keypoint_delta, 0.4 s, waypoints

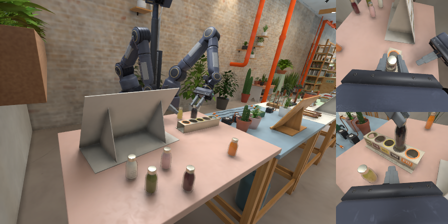R 82 328 951, 80 55 -24, -29 0 -96, 0. L 180 254 883, -53 65 -54, -72 0 70, 27. Base. Camera 403, 3 33 94, 100 -9 0

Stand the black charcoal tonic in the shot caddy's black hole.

R500500500 L501515499508499493493499508
